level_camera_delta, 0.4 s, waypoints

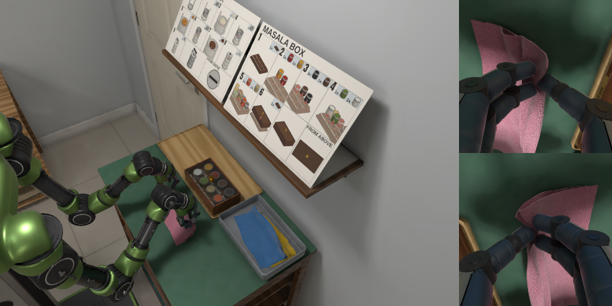R -165 1272 829, 3 100 2, -85 3 -53, 0, tips 0 -9 147, 12 5 147, -12 5 148. L -264 1272 991, 3 100 2, 83 -3 56, 0, tips 0 10 145, 12 -8 146, -12 -4 146. Base. Camera 1343, 0 72 69, 100 0 0

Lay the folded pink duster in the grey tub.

R508419491504502495500t500514494i500492497m500490496 L505418489504500495500t500492497i500506498m500507497 B500500500
